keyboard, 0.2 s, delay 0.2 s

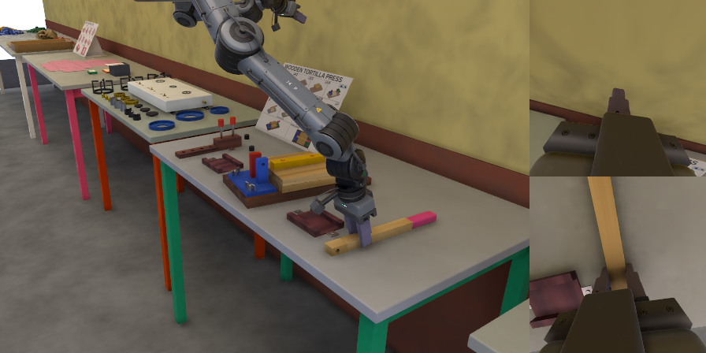R 228 568 1004, 25 96 15, 50 0 -87, 30. L 150 145 2000, 69 42 58, 64 0 -77, 0. Base. Camera 1407, 0 38 92, 100 0 0

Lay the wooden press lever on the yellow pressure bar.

R> r12 x30
